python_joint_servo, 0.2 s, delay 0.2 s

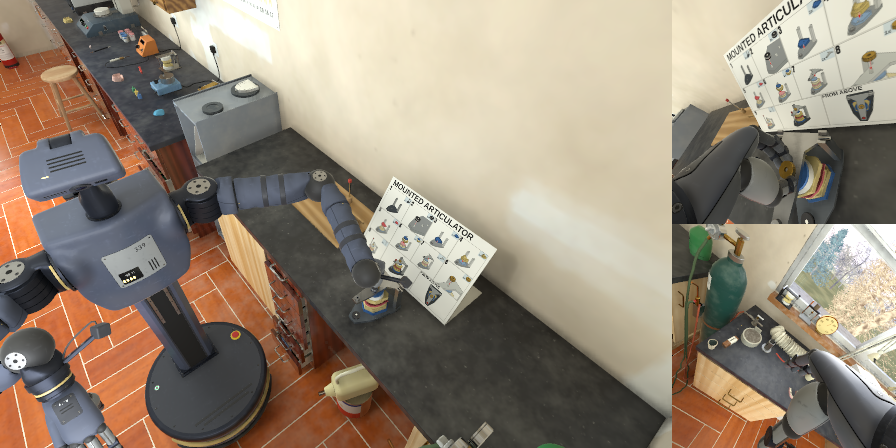R joints 92 54 -66 126 -109 98 -113, 472 -189 1169, 0 0 -100, 100 0 0, 96, tips 15 -12 123, 21 106 124, 4 106 125, -13 107 122, -28 104 102. L joints 88 65 -97 85 68 -111 142, 472 528 982, 0 0 -100, 57 -82 0, 17, tips 15 -32 124, 24 -64 125, 5 -63 124, -10 -41 57, -22 -41 52. Torso joints 736. Base. Camera 925 10 1973, -53 43 -73, 64 77 -1
right.servo_j([1.612, 0.936, -1.147, 2.204, -1.897, 1.707, -1.971])
right.gripper.move(0.096)
right.move_thumb(0.015, -0.012, 0.123)
right.move_index(0.021, 0.106, 0.124)
right.move_middle(0.004, 0.106, 0.125)
right.move_ring(-0.013, 0.107, 0.122)
right.move_little(-0.028, 0.104, 0.102)
left.servo_j([1.528, 1.143, -1.694, 1.480, 1.185, -1.932, 2.480])
left.gripper.move(0.017)
left.move_thumb(0.015, -0.032, 0.124)
left.move_index(0.024, -0.064, 0.125)
left.move_middle(0.005, -0.063, 0.124)
left.move_ring(-0.010, -0.041, 0.057)
left.move_little(-0.022, -0.041, 0.052)
torso.move(0.736)
base.move(0.000, 0.000, 0.000)

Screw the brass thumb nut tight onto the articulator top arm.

right.servo_j([1.614, 0.931, -1.149, 2.200, -1.898, 1.709, -1.971])
left.servo_j([1.525, 1.351, -1.713, 1.794, 0.917, -1.621, 1.941])
left.gripper.move(0.001)
left.move_thumb(0.018, -0.057, 0.114)
left.move_index(0.021, -0.049, 0.120)
left.move_middle(0.005, -0.052, 0.120)
left.move_ring(-0.010, -0.043, 0.056)
left.move_little(-0.021, -0.042, 0.051)
